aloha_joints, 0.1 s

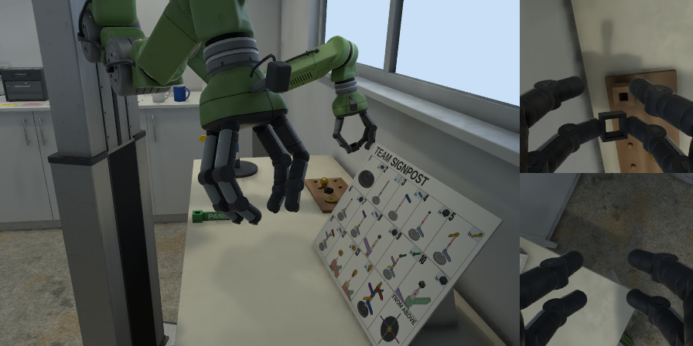R joints 45 -30 93 56 40 -119 130, 409 -524 348, 27 -27 -93, -70 -71 0, 33, tips 19 -25 147, 18 25 147, -18 24 147, -18 -25 146. L joints 2 -10 44 79 45 -122 48, 534 202 216, 25 -4 -97, -96 -13 -25, 33, tips 18 25 146, 18 -25 146, -18 -10 143, -18 23 148. Torso joints 831. Base. Camera 487 -932 538, -18 92 -34, 98 20 0
[0.040, -0.178, 0.774, 1.378, 0.787, -2.130, 0.830, 0.26, 0.018, 0.025, 0.146, 0.018, -0.025, 0.146, -0.018, -0.010, 0.143, -0.018, 0.023, 0.148, 0.783, -0.523, 1.618, 0.977, 0.702, -2.076, 2.268, 0.26, 0.019, -0.025, 0.147, 0.018, 0.025, 0.147, -0.018, 0.024, 0.147, -0.018, -0.025, 0.146, 0.831, 0.000, 0.000, 0.000]

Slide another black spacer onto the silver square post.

[-0.068, -0.213, 0.886, 1.414, 0.835, -2.251, 0.885, 0.26, 0.018, 0.024, 0.147, 0.018, -0.025, 0.147, -0.018, 0.000, 0.139, -0.018, 0.012, 0.145, 0.784, -0.523, 1.618, 0.977, 0.703, -2.076, 2.268, 0.27, 0.019, -0.025, 0.147, 0.018, 0.025, 0.147, -0.018, 0.025, 0.146, -0.018, -0.025, 0.147, 0.831, 0.000, 0.000, 0.000]
